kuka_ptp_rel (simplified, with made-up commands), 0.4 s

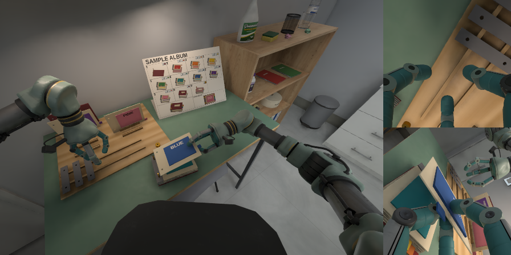R joints 55 27 -67 76 -66 86 125, 448 25 95, -43 89 -17, 74 45 50, 0, tips 0 -7 146, 9 6 147, -6 2 146. L joints 66 68 -62 113 -131 128 97, 382 360 98, -18 -9 -98, -15 99 -6, 45, tips 0 31 147, 26 -15 146, -26 -15 146. Torso joints 404. Base. Camera 107 6 559, 68 4 -73, 5 -100 0

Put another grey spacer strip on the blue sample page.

R: PTP_REL {A1 -0.04, A2 0.08, A3 0.07, A4 -0.01, A5 0.04, A6 -0.12, A7 0.17}
R: GRIP(20.4)
L: PTP_REL {A1 -11.32, A2 6.24, A3 5.00, A4 5.45, A5 -3.04, A6 -13.05, A7 21.42}
